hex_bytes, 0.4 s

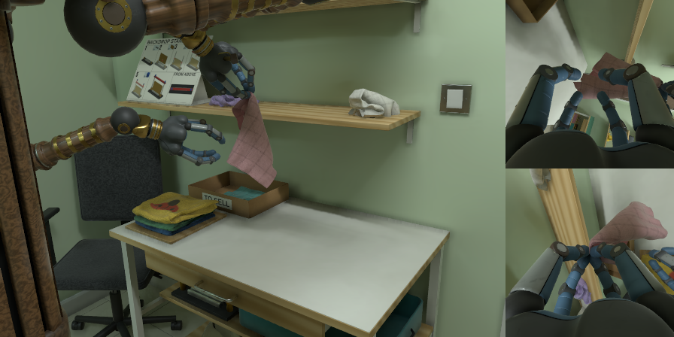R -23 138 1331, 60 71 38, -80 50 32, 3, tips 0 -13 177, 12 2 176, 0 10 175, -9 -1 174. L -130 305 1324, 88 37 29, 3 -65 76, 52, tips 0 36 179, 36 0 179, 0 -36 179, -36 0 179. Base. Camera 617, -1 28 96, 100 4 0

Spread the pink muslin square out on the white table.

800800800800800800FFF800800800800800800800800800800800800800800800800800800BC0800800800800800800800800800800800800800800800
